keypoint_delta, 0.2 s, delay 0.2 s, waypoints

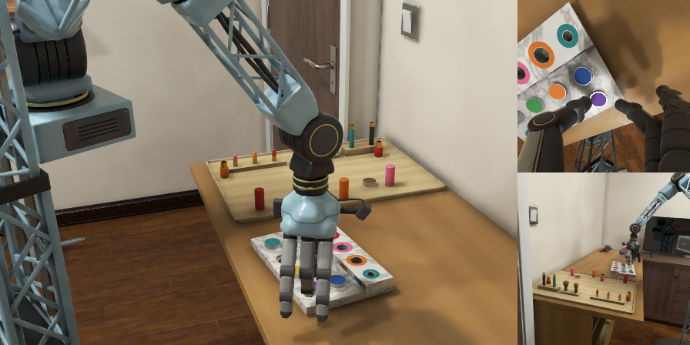R 71 635 956, 0 100 0, -20 0 -98, 39, tips 0 -33 176, 30 97 176, 0 30 177, -30 97 175. Camera 690, -2 41 91, 100 4 0

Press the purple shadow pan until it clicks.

R498504488497504486495494477t500500500i500526483m500501501r500523485
